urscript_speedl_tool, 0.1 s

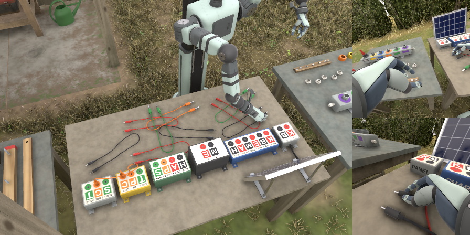R 486 1228 898, 58 71 40, 57 -1 -82, 0, tips 15 30 105, 19 49 106, 5 37 60, -9 34 53. L 682 987 1289, -42 84 -35, -64 0 77, 14, tips 13 -20 104, 13 -58 105, 6 -37 62, -9 -34 55. Base. Camera 1238, 0 81 58, 100 0 0

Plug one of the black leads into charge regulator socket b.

speedl(in_tool([0.018, 0.002, -0.018, 0.00, 0.00, 0.00]), a=5) # right
rq_move(255) # right
set_thumb([-0.004, -0.013, 0.003]) # right
set_index([0.000, 0.000, 0.000]) # right
set_middle([0.000, 0.000, 0.000]) # right
set_ring([0.000, 0.000, -0.016]) # right
speedl(in_tool([0.000, 0.000, 0.000, 0.00, 0.00, 0.00]), a=5) # left
rq_move(211) # left
set_thumb([0.000, 0.000, 0.000]) # left
set_index([0.000, 0.000, 0.000]) # left
set_middle([0.000, 0.000, 0.000]) # left
set_ring([0.000, 0.000, 0.000]) # left
set_base([0.000, 0.000, 0.00])
